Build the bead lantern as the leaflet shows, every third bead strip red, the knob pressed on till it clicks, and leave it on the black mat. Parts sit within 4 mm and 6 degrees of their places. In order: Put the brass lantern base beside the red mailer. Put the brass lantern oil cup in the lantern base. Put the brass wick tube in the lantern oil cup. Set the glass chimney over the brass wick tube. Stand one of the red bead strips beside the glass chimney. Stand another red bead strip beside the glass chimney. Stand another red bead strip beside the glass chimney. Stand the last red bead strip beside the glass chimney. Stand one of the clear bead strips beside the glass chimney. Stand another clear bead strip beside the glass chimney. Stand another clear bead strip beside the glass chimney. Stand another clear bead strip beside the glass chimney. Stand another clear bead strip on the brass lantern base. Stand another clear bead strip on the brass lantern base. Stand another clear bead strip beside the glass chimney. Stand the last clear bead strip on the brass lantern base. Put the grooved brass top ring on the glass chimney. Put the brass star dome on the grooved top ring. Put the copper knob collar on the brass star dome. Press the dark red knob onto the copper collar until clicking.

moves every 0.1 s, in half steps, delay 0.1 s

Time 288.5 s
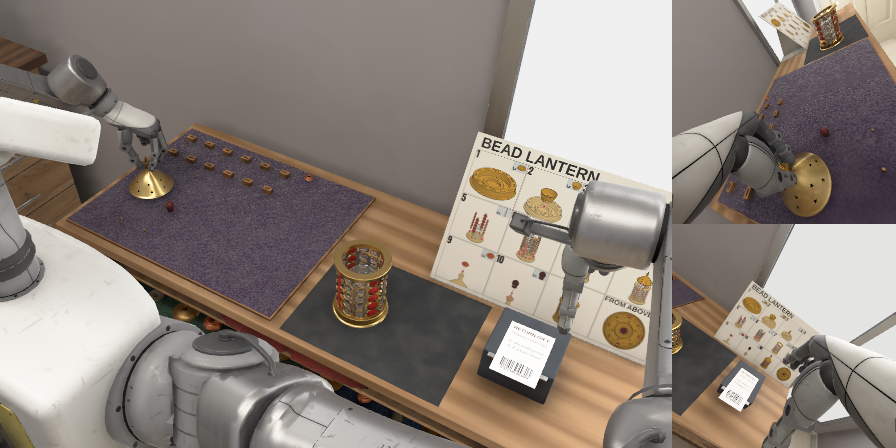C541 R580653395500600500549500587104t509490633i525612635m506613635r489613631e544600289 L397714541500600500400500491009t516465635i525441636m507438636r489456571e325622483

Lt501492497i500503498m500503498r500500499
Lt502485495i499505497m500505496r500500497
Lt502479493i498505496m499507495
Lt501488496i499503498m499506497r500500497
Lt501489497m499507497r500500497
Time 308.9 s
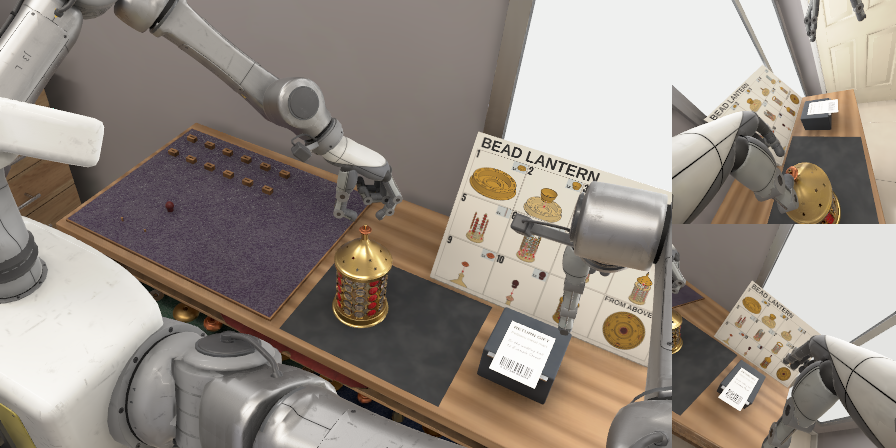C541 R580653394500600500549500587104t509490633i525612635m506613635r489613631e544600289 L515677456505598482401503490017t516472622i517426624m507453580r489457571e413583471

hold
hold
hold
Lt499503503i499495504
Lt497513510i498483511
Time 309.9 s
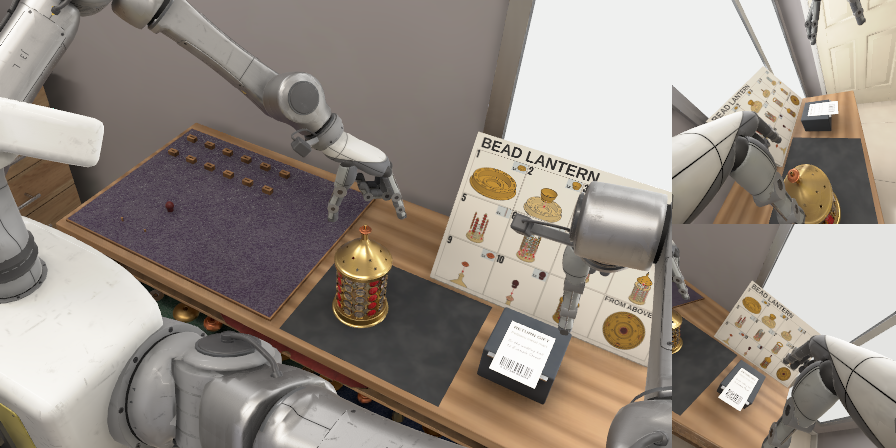C541 R580653395500600500549500587104t509490633i525612635m506613635r489613631e544600289 L515675456505598482401503490070t509507634i516389635m507453580r489457571e413582471

hold
L496496501t501496500i500502500
L487482506t501493501i500504501
L473470513t502490500i500507500
L443482531503500501500t502490500i500507499
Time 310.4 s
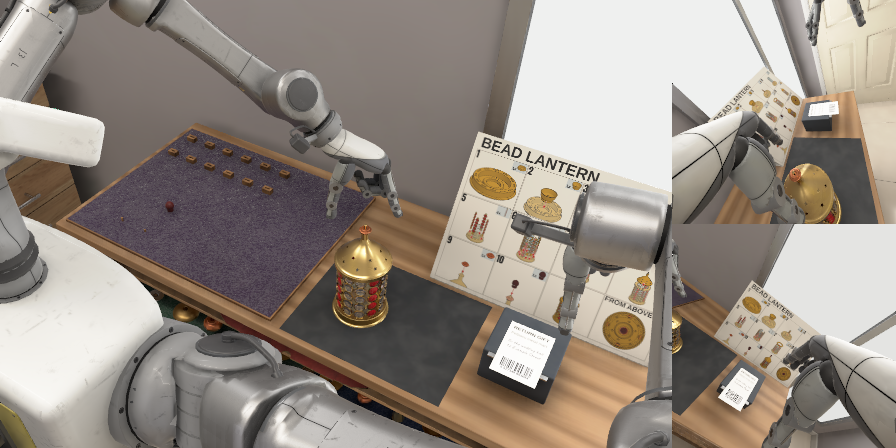C541 R580653395500600500549500587104t509490633i525612635m506613635r489613631e544600289 L514673457505598482401503490064t510504634i517395636m507453580r489457571e412581471

L412504552504500501500t502489500i500507499
L397528563504500501500t502490500i500507499
L393542565505500503500t502489500i500508500
L394548562505500503500t502489500i500510500
L395548560505500503500t502489500i500510500
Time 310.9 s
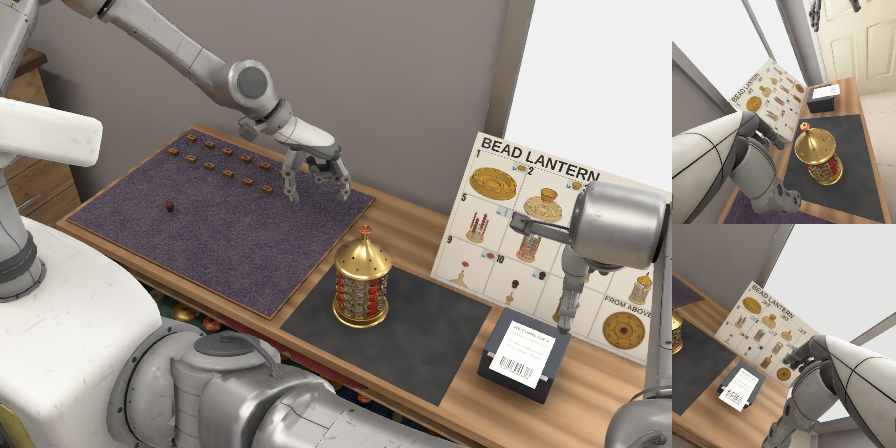C541 R580653395500600500549500587104t509490633i525612635m506613635r489613631e544600289 L492678471504599486401503490041t512487634i517407635m507453580r489457571e393581478

L394548562505500503500t502491500i500511500
L394548562505502503500t501492500i499511500
L395550564505502503500t500501500i500504500e410550528
L395550564505500503500t499499500i500504500m500500499r500499499e410552521
L397548564505500503500t499503500i500501500m500500501r500499500e412552514
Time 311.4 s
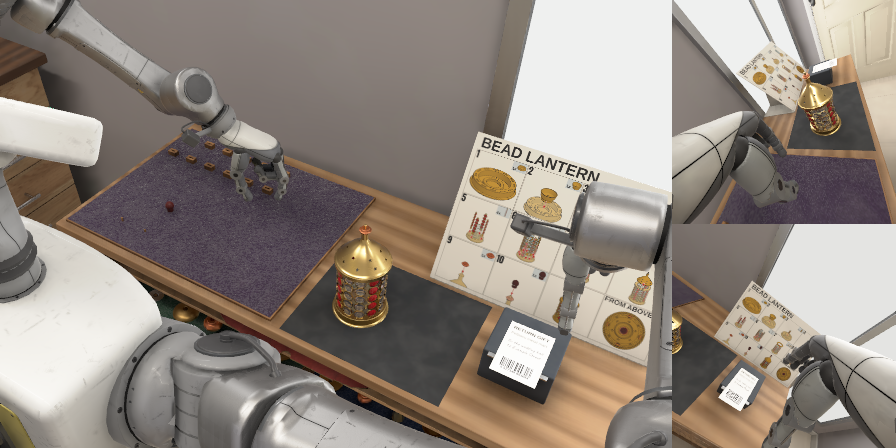C541 R580653395500600500549500587104t509490633i525612635m506613635r489613631e544600289 L465691488503600491400502491024t514477634i516421635m507453580r489457571e370591486

L396548562505500503500t500498500i500505500m500500501e412552508
L396548562505500503500t501496500m500500501r500500501e415554503
L394548562505500503500e415556498
L396548562505500503500t500499500e418556493
L397548564505500503500t500496500i500506499m500500498r500500499
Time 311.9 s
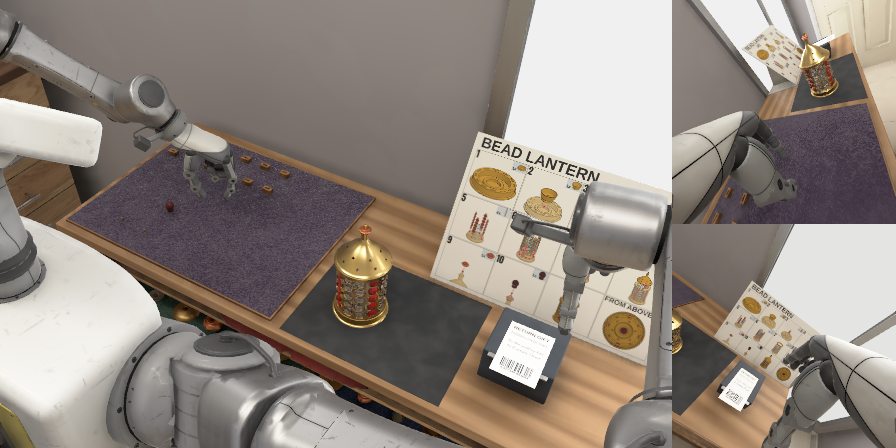C541 R580653395500600500549500587104t509490633i525612635m506613635r489613631e544600289 L439704504502600495400501491019t514474634i517425635m507453580r489456571e346605488

L398548561505500503500t500501500i499500500m500499500r500501500
L403546557505500503500t500499500i500501500
L421538547504498501500i500497500m500500501
L440526536i500499500
L459516524503500501500r500499500
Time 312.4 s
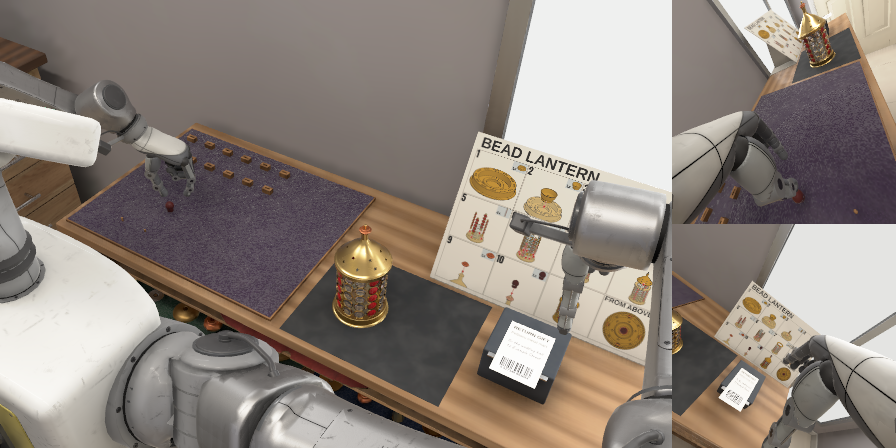C541 R579653395500600500549500587104t509490633i525612635m506613635r489613631e544601289 L416715519501600499400500491018t515474634i517426635m507453580r489457571e328617484

L473510513
L485506507
L494502502502500499500
hold
hold
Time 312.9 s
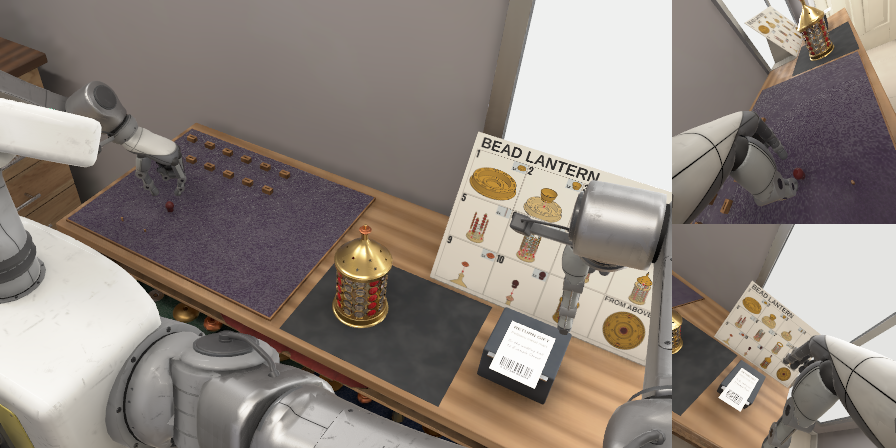C541 R580653395500600500549500587104t509490633i525612635m506613635r489613631e545601289 L411717522500600500400500491018t515474634i516426635m507453580r489456571e325620483

hold
hold
L499498498
L501498497
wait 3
L499518498
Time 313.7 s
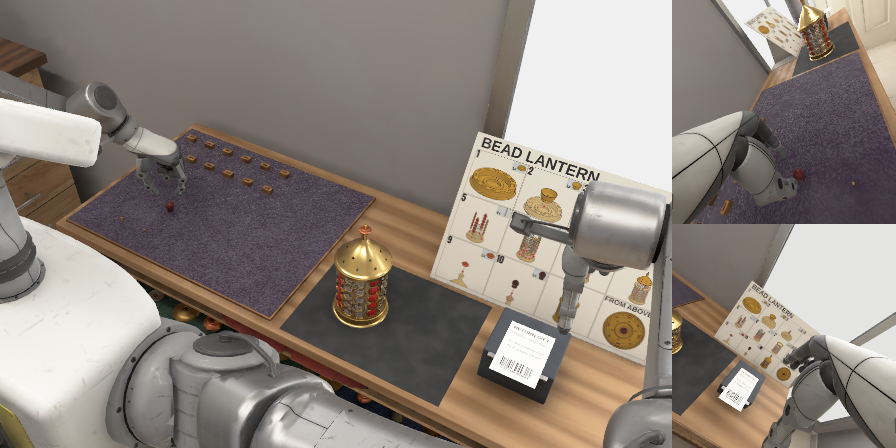C541 R580653395500600500549500587104t509490633i525612635m506613635r489613631e545601289 L411717521500600500400500491018t515474634i516426635m507453580r489456571e325620483

L502536499
L502544499
L500534500
L497520499
hold
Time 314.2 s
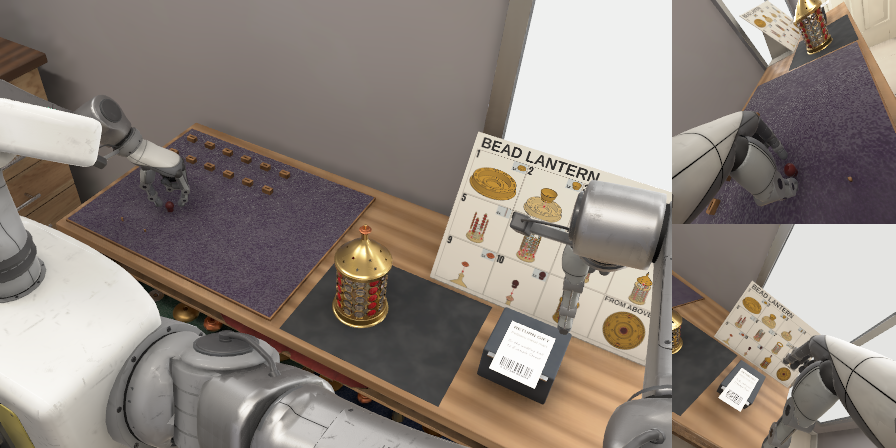C541 R580653395500600500549500587104t509490633i525612635m506613635r489613631e545601289 L412726522500600500400500491018t515474634i516426635m507453580r489456571e327625485

hold
hold
Lt500499500i500501500
Lt501496500i500504500
Li500504500
Lt501496500i500504500
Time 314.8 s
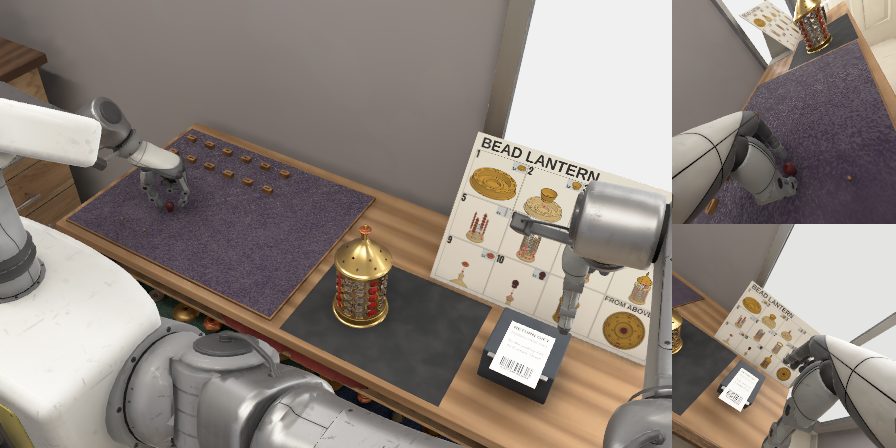C541 R580653395500600500549500587104t509490633i525612635m506613635r489613631e545601289 L412726522500600500400500491015t515471634i517428635m507453580r489456571e327626485

Lt501497500i500505500
Lt500497500
Lt500497500i500505500
Lt500497500i500505500
Lt500497500i500505500
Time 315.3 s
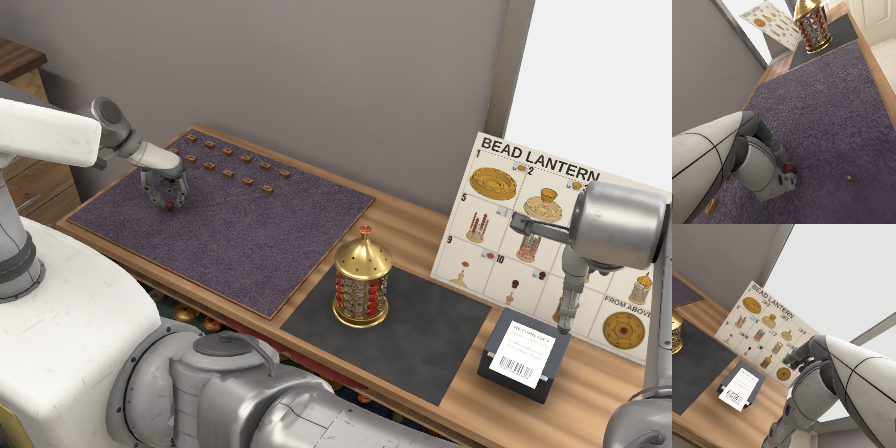C541 R580653395500600500549500587104t509490633i525612635m506613635r489613631e545601289 L412726522500600500400500491007t516467634i517434636m507453580r489456571e326626485

Lt499500500i500502500
Lt500494499i501506498m500500499r500500499
Lt501489497i502511496m500500496r500500497
Lt501485495i502513495
L499488498t501486495m500500496r500500497
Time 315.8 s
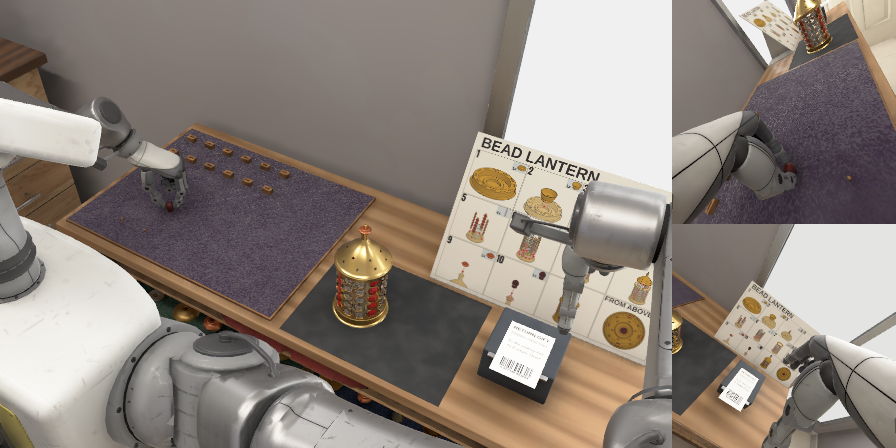C541 R580653395500600500549500587104t509490633i525612635m506613635r489613631e545601289 L412726522500600500400500491005t516466634i517437635m507453578r489456569e326626485

L499476498t501485496i502513496m500500497r500500497
L503458495t501485496m500500497r500500497
L511448490t501486496m500500497r500500497
L543444471t501486496i502514495m500500497r500499497
L577446452t501486496m500500497r500499497
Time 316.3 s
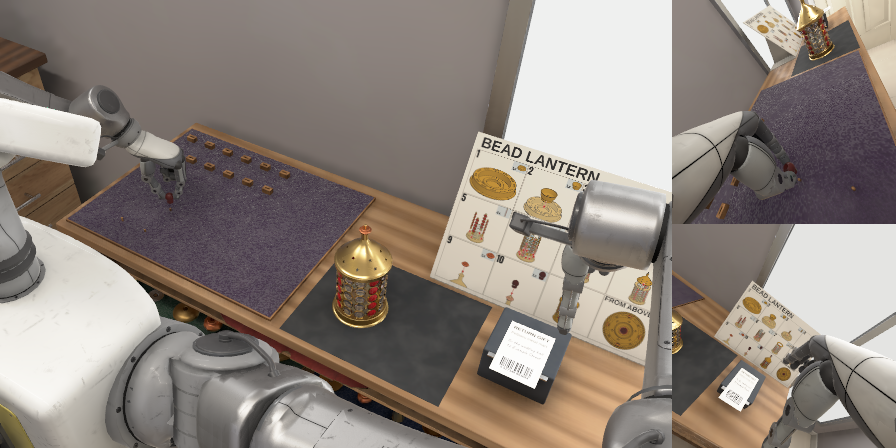C541 R579653395500600500549500587104t509490633i525612635m506613635r489613631e544601289 L413717520500600500400500491004t516465634i517437636m507453573r489456565e326621484

L598446438t501486496m500500497r500499497
L603448435t501486496m500500497r500499497
L602448433t501486496m500499497
L600448433t501486496r500499499
L600446433t501486496
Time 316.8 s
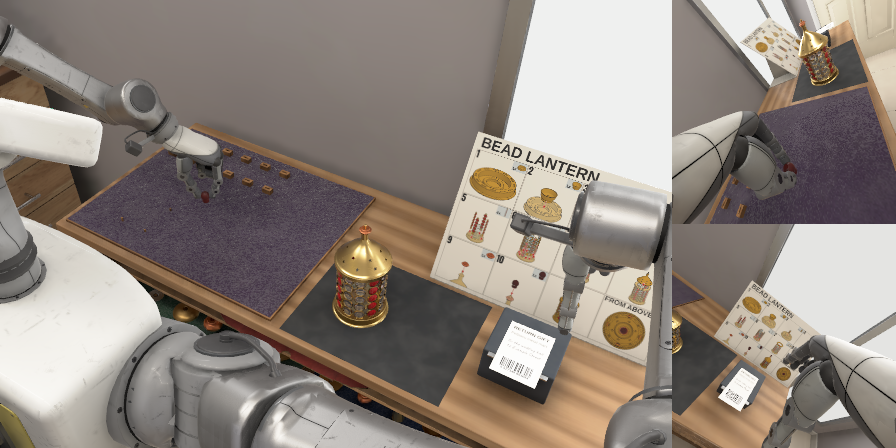C541 R580653395500600500549500587104t509490633i525612635m506613635r489613631e545601289 L439704505500600500400500491005t516465634i517437636m507452568r489454561e343606487

L600446433t501486496
L600448433t501486496
L598448434t501486496
L599448436t501486496
L599448436t501486496
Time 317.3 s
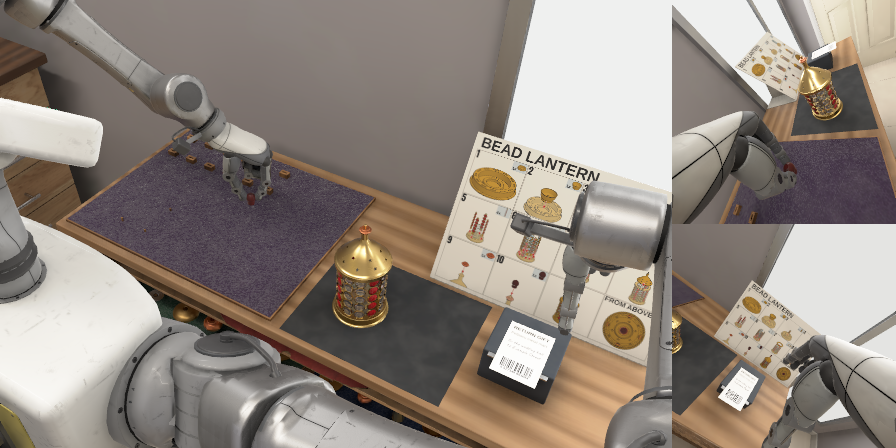C541 R580653395500600500549500587104t509490633i525612635m506613635r489613631e544601289 L465691488500600500400500491005t516465634i517437636m507452568r489454560e370587484

L601448435t501486496
L600446433t501486496
L598446434t501486496
L596448435t501485496
L597450436t501485496
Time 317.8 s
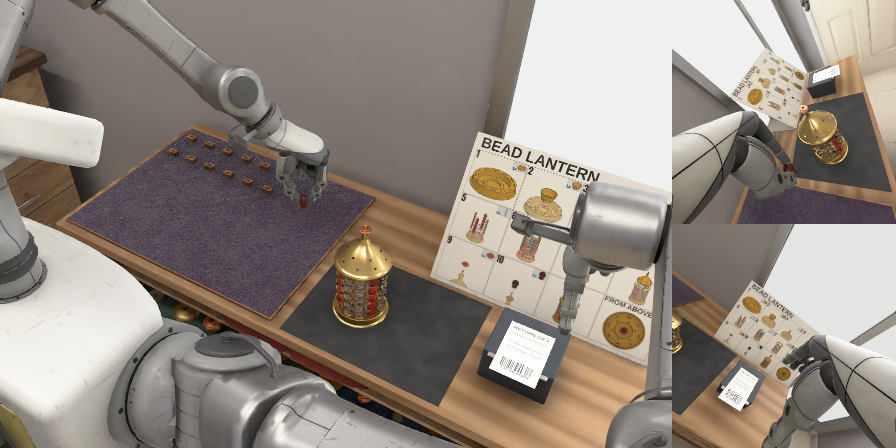C541 R580653395500600500549500587104t509490633i525612635m506613635r489613631e544601289 L491678472499600500400499491005t516465634i517437636m507452568r489454560e396574472

L592454440t501486495
L576468450t501486495
L558482460t501486495
L539494472t501486496
L527500480t501486496
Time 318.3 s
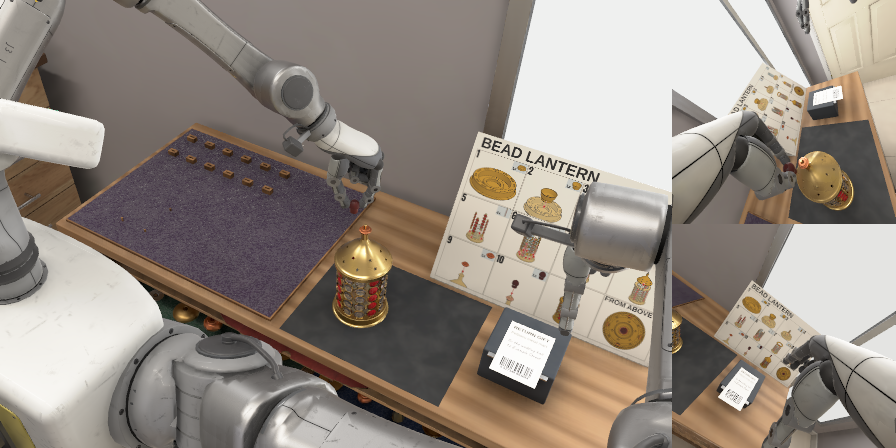C541 R580653394500600500549500587104t509490633i525612635m506613635r489613631e545601289 L512670459499600500400499491005t516465634i517437636m507452568r489454560e414569458

L516502486t501486496
L510500491t501485496
L504500494t501485496
Lt501485496
Lt501486495
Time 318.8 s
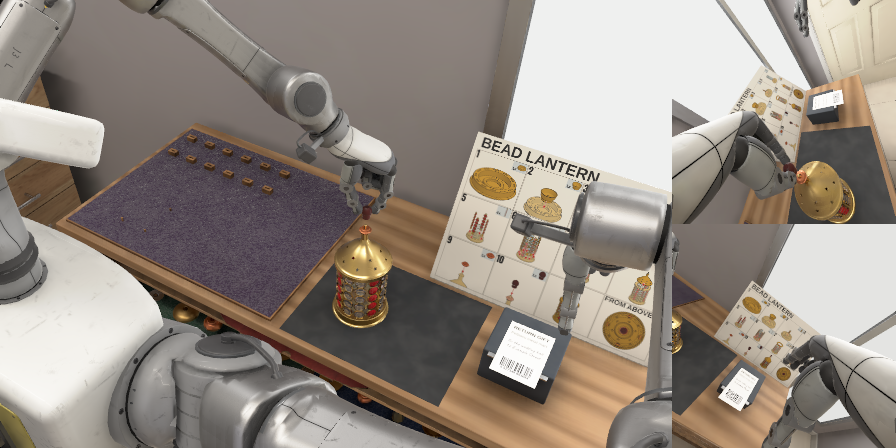C541 R580653395500600500549500587104t509490633i525612635m506613635r489613631e545601289 L516671456500600500400500491005t516465634i517437636m507452568r489454560e419570455

Lt501486495
Lt501486495
Lt501486496
Lt501486496
Lt501486496
Lt501485496
Lt501485496
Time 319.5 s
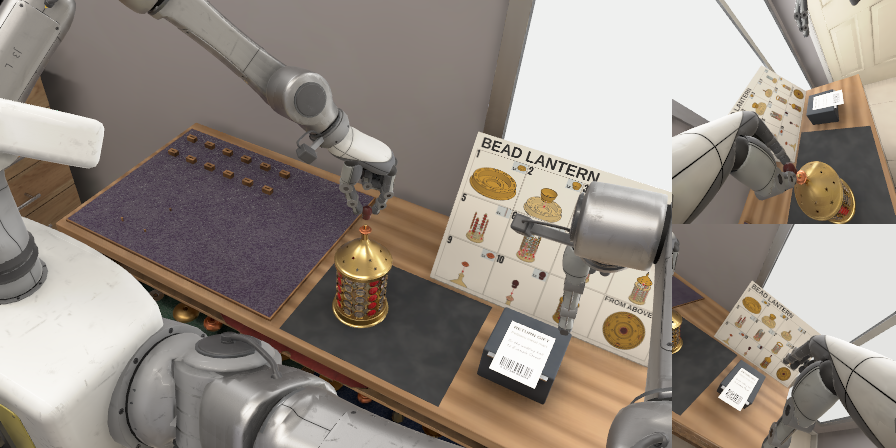C541 R580653395500600500549500587104t509490633i525612635m506613635r489613631e545601289 L516671456500600500400500491005t516465634i517437635m507452568r489454560e419570455

Lt501485496
Lt501486495
L496496499t501486495
L494496500t501486495
Lt501486496
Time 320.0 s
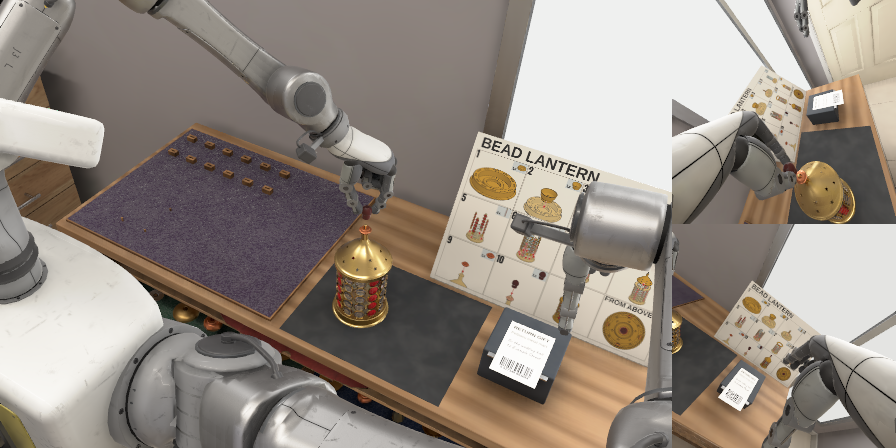C541 R580653395500600500549500587104t509490633i525612635m506613635r489613631e545601289 L516671456500600500400500491005t516465634i517437636m507452568r489454560e419570455

Lt501486496
Lt501486496
Lt501485496
L497504499t501485496
L496510499501500497500t501485496
L496516499501500496500t501486495
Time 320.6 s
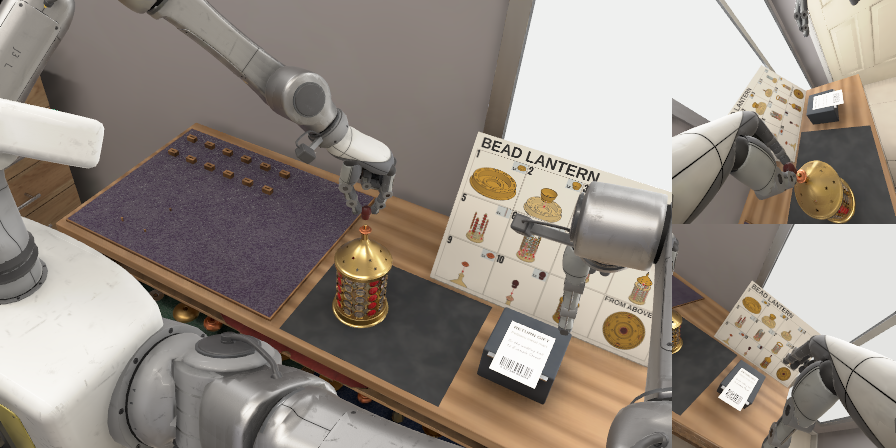C541 R580653395500600500549500587104t509490633i525612635m506613635r489613631e545601289 L515672456500600500400500491005t516465634i517437636m507452568r489454560e419570456

L496518499501500496500t501486495
L496518499501500497500t501486495
L497518499501500497500t501486496
L497514499t501486496
Lt501486496
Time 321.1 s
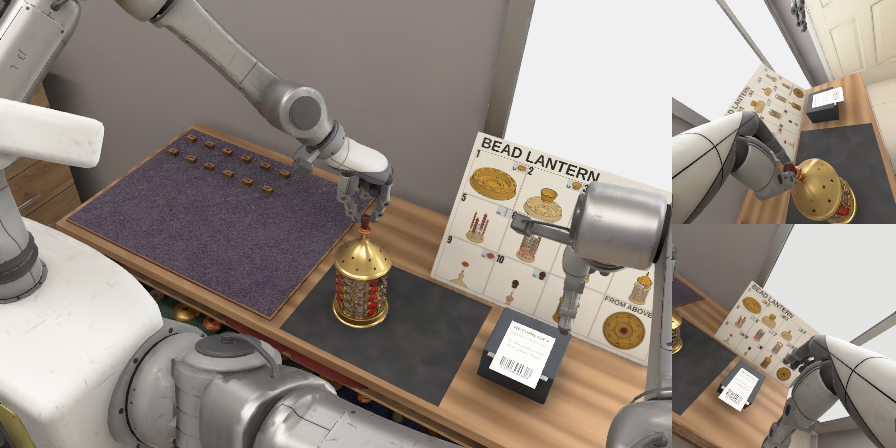C541 R580653395500600500549500587104t509490633i525612635m506613635r489613631e545601289 L515677456503600501400503491005t516465634i517437635m507452568r489454560e420572458

Lt501485496
Lt501485496
Lt501485496
Lt502476491i504522490m500500501
Lt505465484i507533482r500500501
L497504499t505464483i507534482
L497506499t504464483i507534482r500499500
